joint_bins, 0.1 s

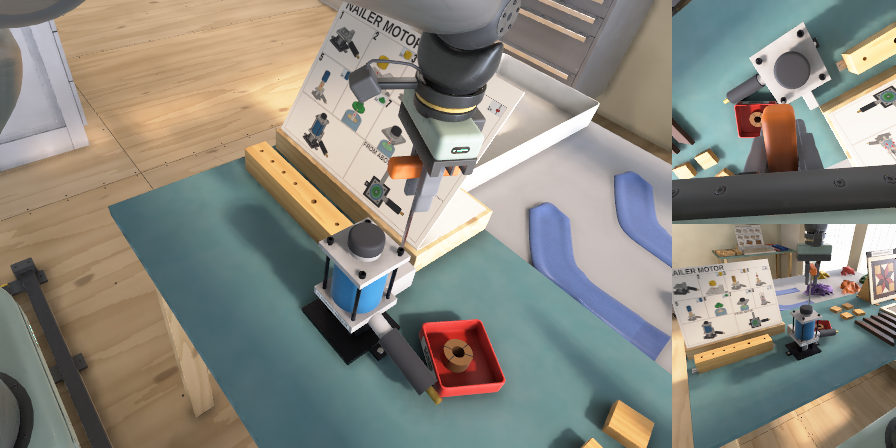R joints 39 31 41 91 -22 67 -146, 570 -90 1104, 0 0 -100, 45 89 0, 19. Torso joints 574. Camera 200 -342 1474, 49 51 -71, 78 -62 9

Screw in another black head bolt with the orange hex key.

128 128 128 128 128 127 128 0 128
